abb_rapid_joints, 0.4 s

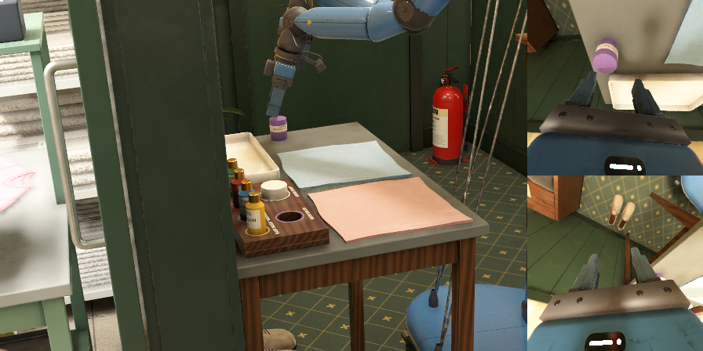R joints 32 11 102 6 -102 -74, 474 -435 141, 21 0 -98, -67 72 -14, 56. L joints -43 36 52 -12 -73 38, 564 -173 91, 33 -4 -94, 12 99 0, 64. Torso joints 756. Base. Camera 764 1792 649, -8 -93 -35, -99 11 -7
T_ROB_R: MoveAbsJ [32.2,10.7,102.1,6.4,-102.4,-73.8], vmax, fine, tool0;
T_ROB_R: g_MoveTo 56.0;
T_ROB_L: MoveAbsJ [-43.0,35.9,52.5,-12.1,-72.8,38.1], vmax, fine, tool0;
T_ROB_L: g_MoveTo 63.9;
Set_torso [756.3];
Set_base [0.0,0.0,0.0];

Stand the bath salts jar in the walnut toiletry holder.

T_ROB_L: MoveAbsJ [-45.0,38.0,48.0,-12.7,-70.4,40.0], vmax, fine, tool0;
Set_base [0.1,0.2,0.0];
